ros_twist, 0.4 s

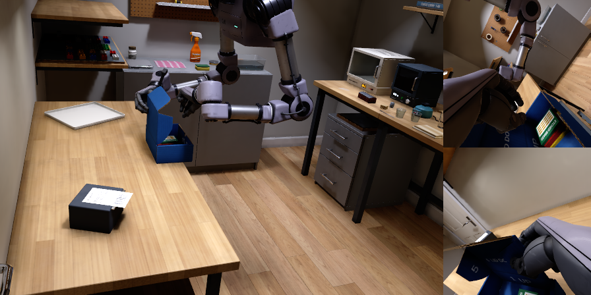R 354 -58 971, -9 92 -37, 100 9 -3, 3, tips 15 40 122, 21 58 124, 5 58 124, -12 43 56, -28 40 51. L 242 40 990, 33 -41 -85, 19 91 -37, 11, tips 15 -34 124, 22 -60 125, 5 -60 125, -11 -40 66, -27 -37 59. Base. Camera 652 1407 1485, -36 -84 -40, -93 34 11

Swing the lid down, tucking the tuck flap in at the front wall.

right_twist: {linear: {x: -0.005, y: 0.004, z: 0.000}, angular: {x: -0.01, y: -0.13, z: 0.00}}
right_gripper: {position: 0.000}
right_thumb: {thumb_x: 0.000, thumb_y: 0.007, thumb_z: -0.003}
right_index: {index_x: 0.000, index_y: -0.005, index_z: -0.002}
right_middle: {middle_x: 0.000, middle_y: -0.003, middle_z: -0.001}
right_ring: {ring_x: 0.000, ring_y: 0.000, ring_z: 0.000}
right_little: {little_x: 0.000, little_y: 0.000, little_z: 0.000}
left_twist: {linear: {x: 0.036, y: -0.073, z: 0.147}, angular: {x: -0.50, y: 0.15, z: -0.26}}
left_gripper: {position: 0.000}
left_thumb: {thumb_x: 0.000, thumb_y: -0.012, thumb_z: 0.002}
left_index: {index_x: -0.002, index_y: 0.016, index_z: 0.002}
left_middle: {middle_x: 0.000, middle_y: 0.019, middle_z: 0.002}
left_ring: {ring_x: 0.000, ring_y: -0.001, ring_z: 0.002}
left_little: {little_x: 0.000, little_y: 0.000, little_z: 0.002}
cmd_vel: {linear: {x: 0.000, y: 0.000}, angular: {z: 0.000}}
